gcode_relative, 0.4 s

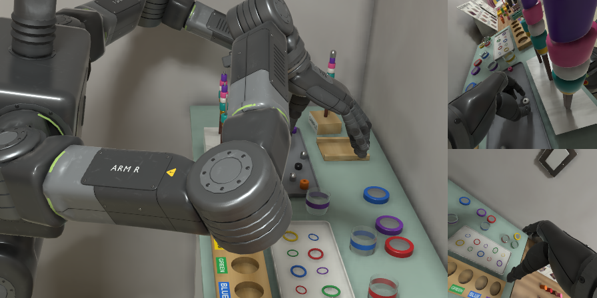R 471 -98 1054, 0 0 -100, 100 0 0, 96, tips 15 -12 123, 21 106 124, 4 106 125, -13 107 122, -28 104 102. L 444 359 784, -17 -2 -98, -9 100 0, 13, tips 15 -27 124, 16 -67 126, 7 -44 74, -10 -40 66, -22 -39 59. Base. Camera 235 -1071 1584, 8 87 -48, 100 -7 4

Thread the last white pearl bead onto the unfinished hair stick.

T2 G91 G1 X-0.4 Y0.2 Z-4.5 A-0.1 B0.2 C0.0 S1.3
T2 M100 (thumb) 0.1 -7.5 0.1
T2 M100 (index) 1.2 8.3 0.1
